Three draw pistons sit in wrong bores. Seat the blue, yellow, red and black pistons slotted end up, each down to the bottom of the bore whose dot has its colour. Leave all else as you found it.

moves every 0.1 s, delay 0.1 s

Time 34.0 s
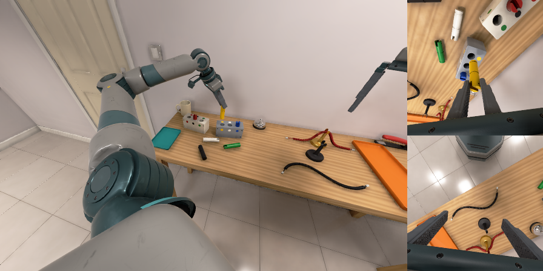C540 R630552329500600500443500582128e602500249 L531586414546587519463500593024e421545373

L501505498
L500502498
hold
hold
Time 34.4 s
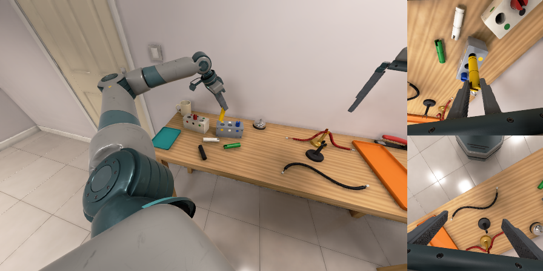C540 R631552329500600500443500582128e603500249 L532588413547587519463500593024e421545373

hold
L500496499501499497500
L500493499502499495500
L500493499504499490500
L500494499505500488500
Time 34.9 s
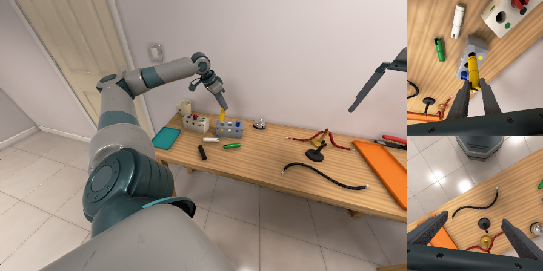C540 R630552329500600500443500582128e602500249 L532586414552583521462500592024e419547372

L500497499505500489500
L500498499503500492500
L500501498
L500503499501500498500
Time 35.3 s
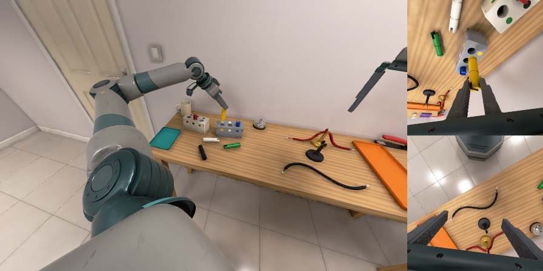C540 R631552329500600500443500582128e603500249 L532586414559577524462501592024e414550369

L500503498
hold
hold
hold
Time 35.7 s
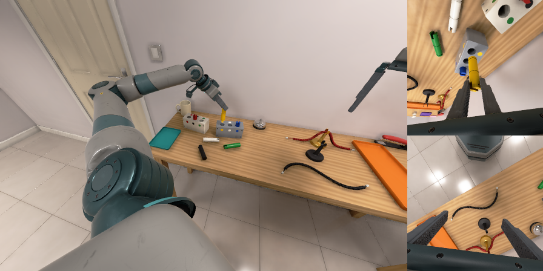C540 R631552329500600500443500582128e603500249 L532587414559577524462500592024e413550368

L500503499
L500507499
L500512499
L499515499
L499515498
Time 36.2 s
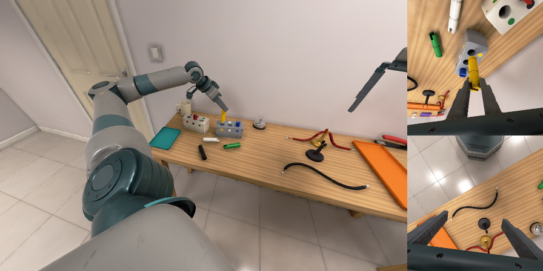C540 R631552329500600500443500582128e603500249 L532590414559577524462500592024e413551368

L499513498
L499510498
L500508499
L500506499
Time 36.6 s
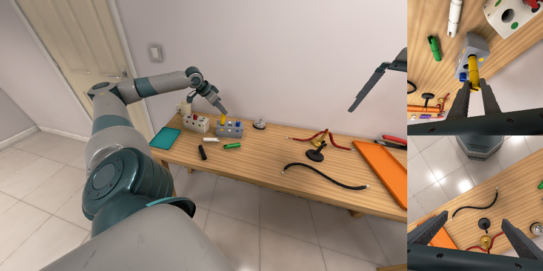C540 R631552329500600500443500582128e603500249 L532595414559577524462500592024e412551368

L500505499
hold
hold
hold
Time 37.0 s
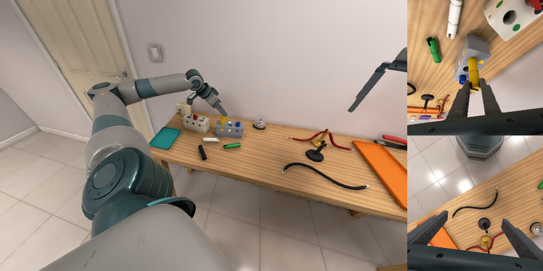C540 R631552329500600500443500582128e603500249 L532597414559577524462500592024e412551368

hold
L499503498
L499509498
L499517498
L499523499
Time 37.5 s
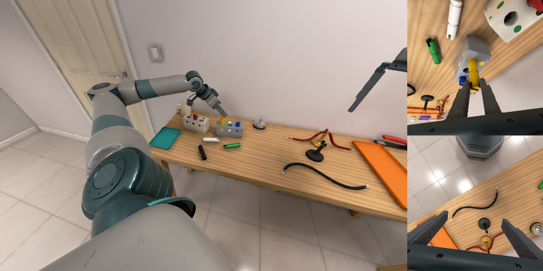C540 R631552329500600500443500582128e603500249 L532600414559577524462500592024e412552368

L500526499
L500527499
L500525498
L500521498499501501500
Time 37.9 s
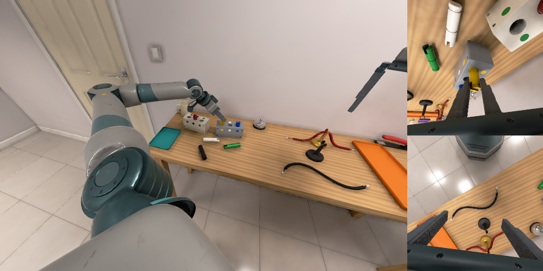C541 R627558333500600500442500582128e600506254 L528615417559576525461500592024e408558370

L500515498
L500509498
L500505498500500501500
hold
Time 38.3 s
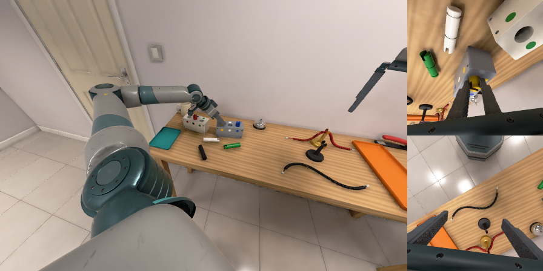C540 R631552329500600500443500582128e603500249 L532613414559577524463500593024e413552368

hold
hold
L500499499
hold
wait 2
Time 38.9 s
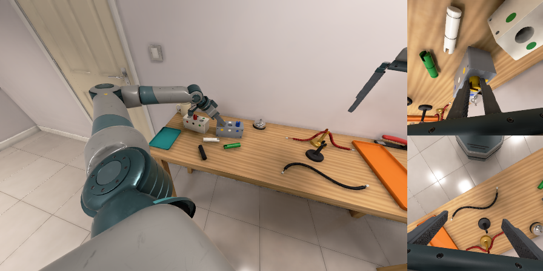C541 R627558333500600500443500582128e600507254 L528619417559577524461500592024e409558370

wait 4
L500498499500500500526
hold
hold
hold
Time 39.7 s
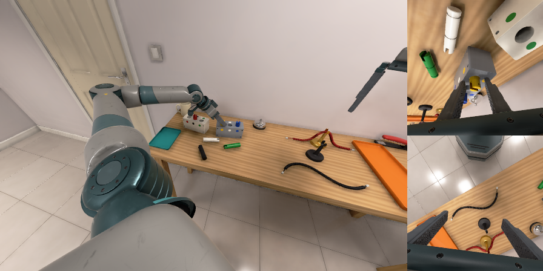C540 R631552329500600500443500582128e603500249 L532613414559577524463500593050e413552368

hold
L500497498
L500495498
L500487498
L500478498
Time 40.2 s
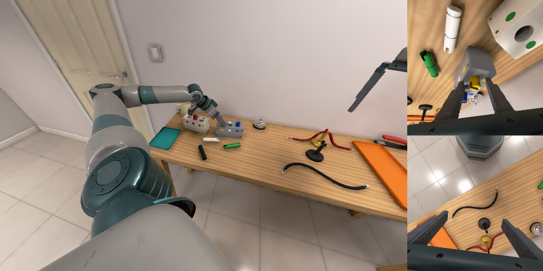C540 R631552329500600500443500582128e603500249 L532611414559577524463500593050e412552368

L497472500
L492472501500500501500
L482478505499501502500
L471485509499502503500
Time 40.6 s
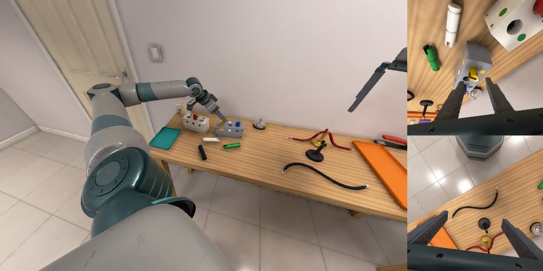C540 R631552329500600500443500582128e603500249 L530603414558578523463500593050e411552367

L457492514498503504500
L445496519498503506500
L436498522498503507500
L432499523498504508500e484511486
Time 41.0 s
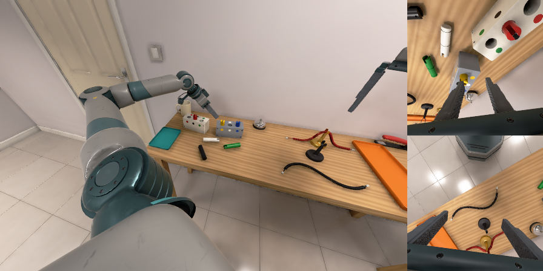C540 R630552329500600500443500582128e603500249 L514602421555581520466500594050e405554362

L436499521498504507500e486509488
L443499518498503506500e491507492
L455500514498502505500
L468501510
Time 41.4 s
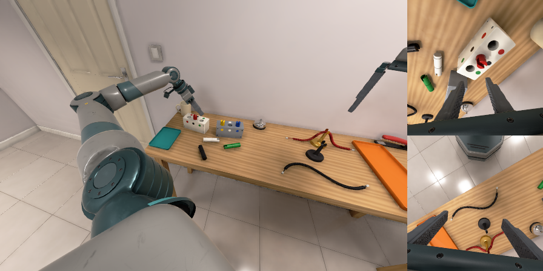C540 R631552329500600500443500582128e603500249 L495602427550585516469500595050e400557358

L481503506499501503500
L490505502
L496505500
hold
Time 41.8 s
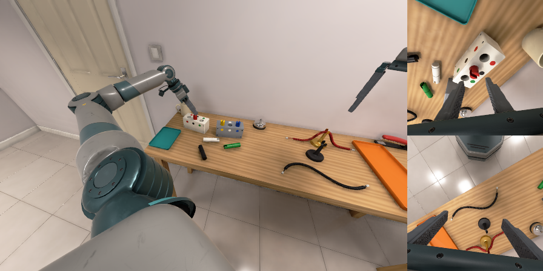C540 R631552329500600500443500582128e603500249 L490603429548587514470501596050e400557358

hold
hold
L500499498
L501503498
L501507499501500500500
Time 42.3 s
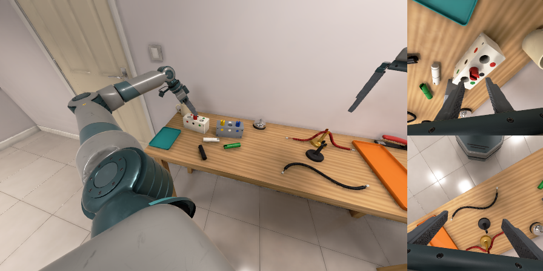C540 R631552329500600500443500582128e603500249 L490604429548587514470501595050e400557358

L501513499
L500516499
L500517498
L500515498
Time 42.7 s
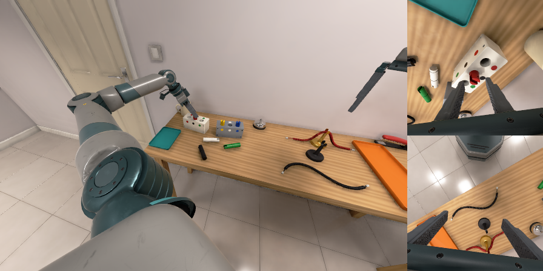C540 R631552329500600500443500582128e603500249 L490609429548587515470500595050e399557358

L500511498
L500507499
hold
hold
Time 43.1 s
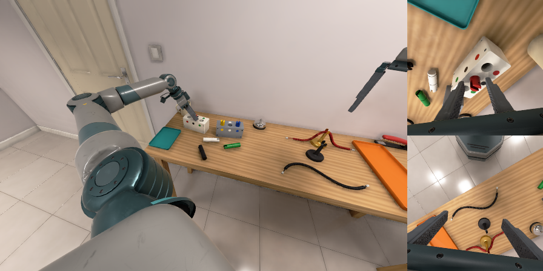C540 R631552329500600500443500582128e603500249 L490613429548587515470500595050e399557357

hold
L500499498500500500460
L500498498500500500460
L500498498500500500460
L500498498500500500490
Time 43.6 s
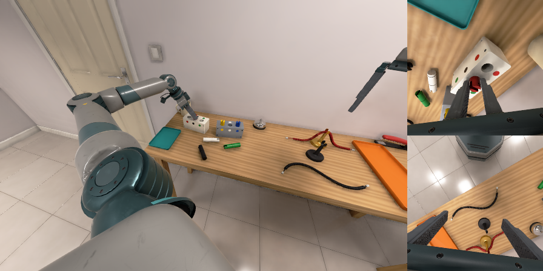C540 R631552329500600500443500582128e603500249 L490613429548587515470500595024e399557357

L500498499500500500490
L500498499500500500490
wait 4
L499491498
L499483498
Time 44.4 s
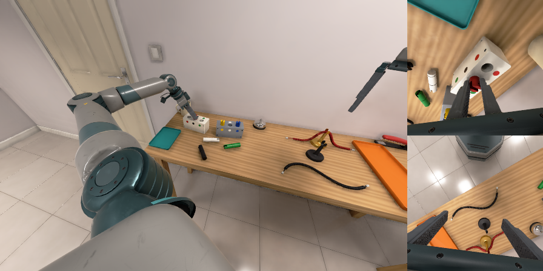C540 R631552329500600500443500582128e603500249 L490613429548587515470500595024e399557358

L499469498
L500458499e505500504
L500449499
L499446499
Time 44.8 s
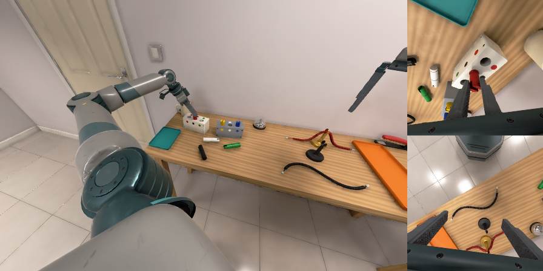C540 R631552329500600500443500582128e603500249 L490603429548587515470500595024e400557358

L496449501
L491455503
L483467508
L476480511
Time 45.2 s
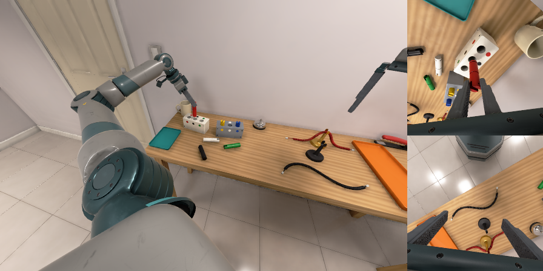C540 R631552329500600500443500582128e603500249 L488587431548587515470500596024e402555360

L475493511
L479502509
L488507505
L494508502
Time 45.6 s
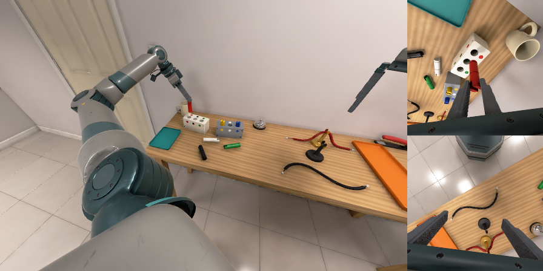C540 R631552329500600500443500582128e603500249 L481586434548587514470500596024e401555359

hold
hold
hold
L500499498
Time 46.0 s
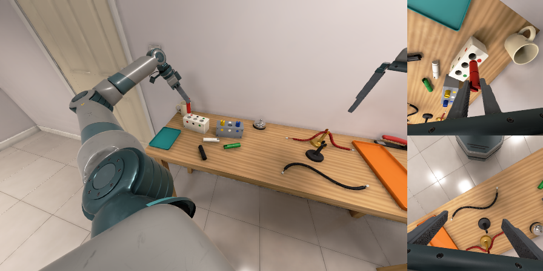C540 R631552329500600500443500582128e603500249 L480588435548587515470500595024e401556359

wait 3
L500502498
L500506498
L500512499
L499515499e499504499
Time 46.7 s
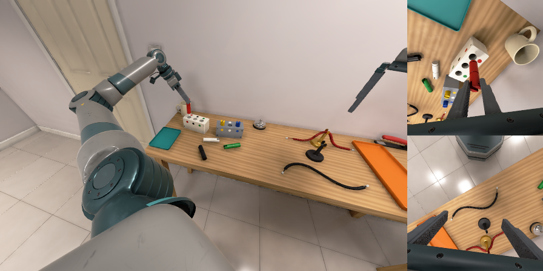C540 R631552329500600500443500582128e603500249 L481589434548587515470500595024e400556358

L499515499e499506498
L499513498
L500509498
L500508498
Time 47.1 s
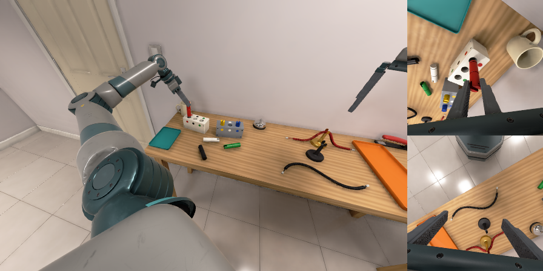C540 R631552329500600500443500582128e603500249 L480594435548587515470500595024e400557358

L500506499
L500505499
hold
hold
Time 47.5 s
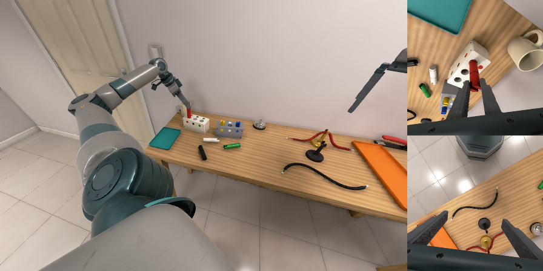C540 R631552329500600500443500582128e603500249 L480597435547587515470500595024e399558357

hold
hold
L500503498
L500509498
L500517498
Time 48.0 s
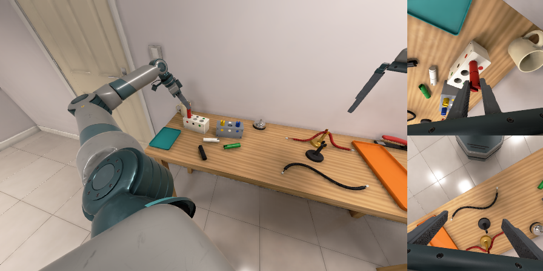C540 R631552329500600500443500582128e603500249 L481599435547587515470500595024e399558357

L500522499
L500526498
L500527498
L499525498
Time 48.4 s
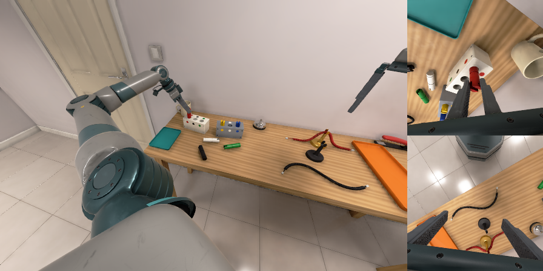C540 R631552329500600500443500582128e603500249 L481607435548587515470500596024e398558356

L499520498
L499514499
L500509499
hold
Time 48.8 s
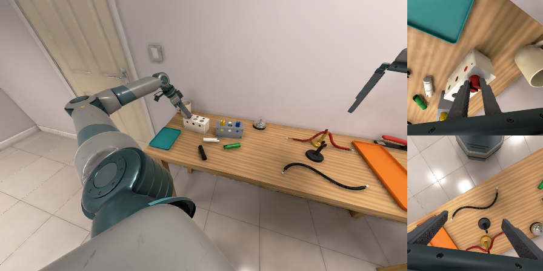C540 R631552329500600500443500582128e603500249 L481613435548587515470500596024e398559356

hold
hold
hold
L500501498500500501526
hold
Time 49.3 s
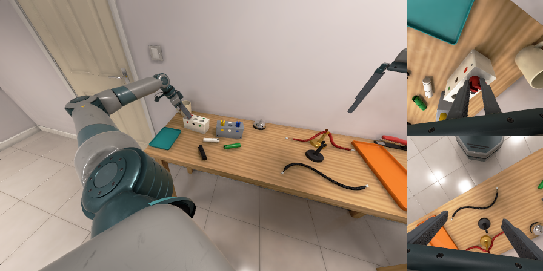C541 R628558333500600500442500582128e601507254 L476620438548587515469500595029e394565358

hold
hold
L499496499
L499492499
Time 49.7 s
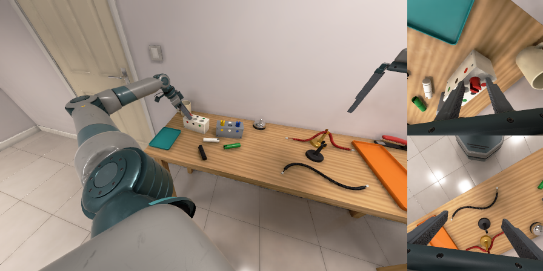C540 R631552329500600500443500582128e603500249 L481614434547587515470500595050e398558356

L499485499
L500477499
L501471497499499500500
L502471494498497501500e505499505
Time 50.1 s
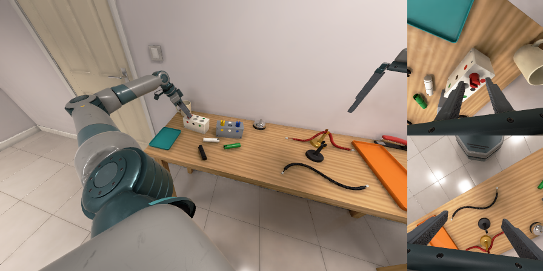C540 R631552329500600500443500582128e603500249 L480608435547587515470500595050e398558356

L504476488494493503500
L506484481490487505500
L509491473485481508500
L511496466481476511500
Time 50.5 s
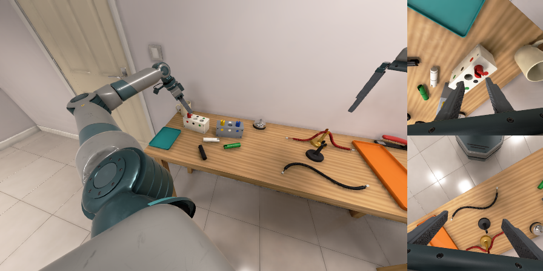C540 R631552329500600500443500582128e603500249 L483602428540591511455509589050e400557358

L513498461478473512500
L514499458476471513500
L514499457475470513500
L514499457475470513500
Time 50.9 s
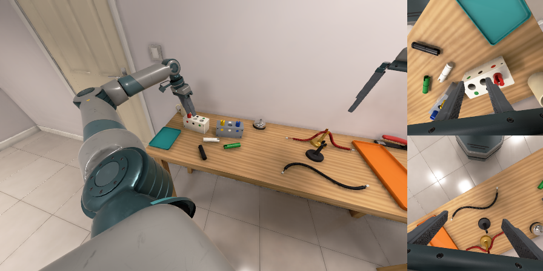C540 R631552329500600500443500582128e603500249 L486602417526596499431520569050e405553363

L514498457475470513500
L514498457475470513500
L514499457475470513500
L514502457475470513500
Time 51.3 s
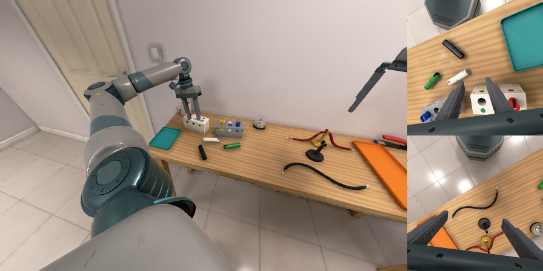C540 R631552329500600500443500582128e603500249 L491602404516596479409523535050e412550368

L514508457475470513500
L514516457475470513500
L513526459477471513500
L512536463479474511500
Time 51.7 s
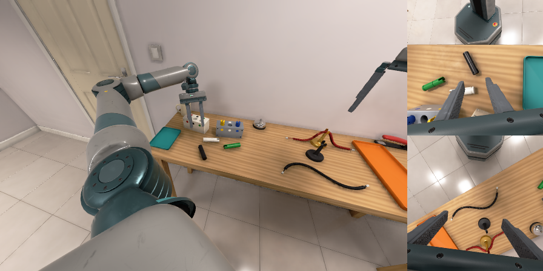C540 R631552329500600500443500582128e603500249 L495606390512590458401512497050e416550370

L510541469482479509500
L507541476487484506500
L504534484492489504500
L502524491496494502500
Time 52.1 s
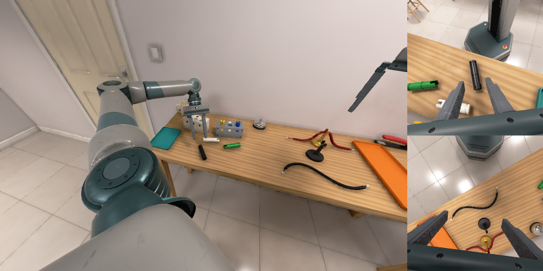C540 R631552329500600500443500582128e603500249 L498621381514582445403500475050e418551371

L500514496
L500506498
hold
hold
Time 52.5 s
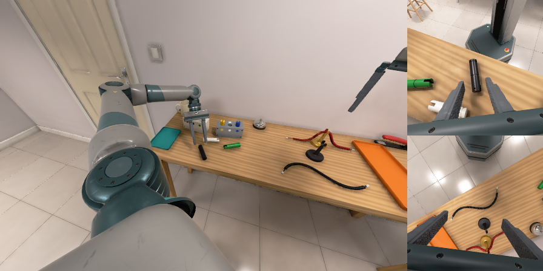C540 R631552329500600500443500582128e603500249 L498624381515582445404500474050e418552371

hold
L500503499
L500507499
L500513499
L499517499
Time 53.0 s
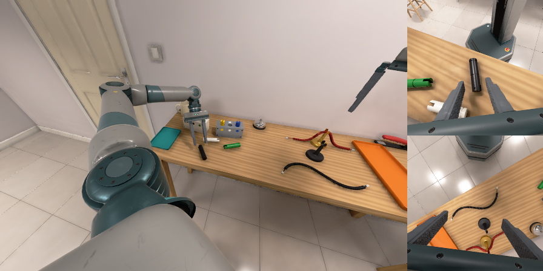C540 R631552329500600500443500582128e603500249 L498626381515582445404500474050e419552372

L499517499
L499515499
L500510499
L500507499
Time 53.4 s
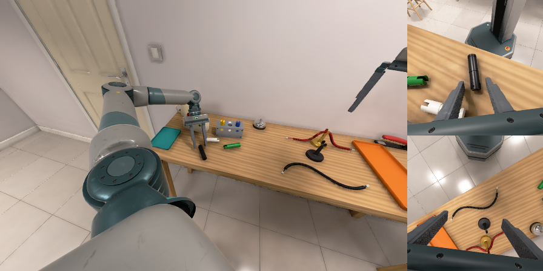C540 R631552329500600500443500582128e603500249 L498631381515582445404500474050e420552372

hold
hold
hold
L500499499500500500460
